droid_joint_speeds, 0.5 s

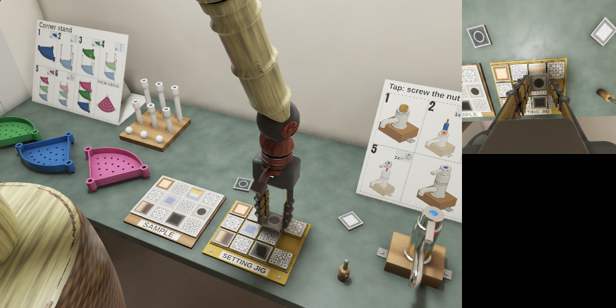R joints 57 38 34 87 2 21 -34, 337 -459 61, 0 1 -100, -41 -91 -1, 43. Torso joints 429. Camera -285 -439 773, 76 9 -64, 7 -100 -6

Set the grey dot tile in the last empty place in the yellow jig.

[0.17, 0.06, 0.00, -0.06, -0.01, 0.01, -0.18, 0.71, 0.000]
